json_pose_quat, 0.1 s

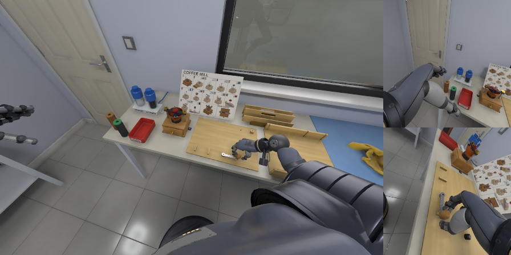R 329 -406 47, 0 0 -100, 87 49 0, 27, tips 15 23 125, 24 66 126, 6 65 125, -10 40 66, -21 39 60. L 541 297 401, 28 -70 -65, -95 -12 -28, 96, tips 15 12 123, 21 -106 124, 4 -106 125, -13 -107 122, -28 -104 102. Base. Head -24 49. Camera 121 -32 674, 60 -27 -75, -41 -91 0
{"right": {"position": [0.329, -0.406, 0.047], "rotation": [0.002, -0.506, -0.863, -0.001], "gripper": 0.027, "thumb": [0.015, 0.023, 0.125], "index": [0.024, 0.066, 0.126], "middle": [0.006, 0.065, 0.125], "ring": [-0.010, 0.040, 0.066], "little": [-0.021, 0.039, 0.060]}, "left": {"position": [0.541, 0.297, 0.401], "rotation": [0.163, 0.644, -0.642, 0.383], "gripper": 0.096, "thumb": [0.015, 0.012, 0.123], "index": [0.021, -0.106, 0.124], "middle": [0.004, -0.106, 0.125], "ring": [-0.013, -0.107, 0.122], "little": [-0.028, -0.104, 0.102]}, "base": [0.000, 0.000, 0.000], "head": [-0.418, 0.853]}

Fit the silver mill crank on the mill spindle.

{"right": {"gripper": 0.023, "thumb": [0.015, 0.023, 0.124], "index": [0.024, 0.060, 0.126], "middle": [0.006, 0.060, 0.125]}}
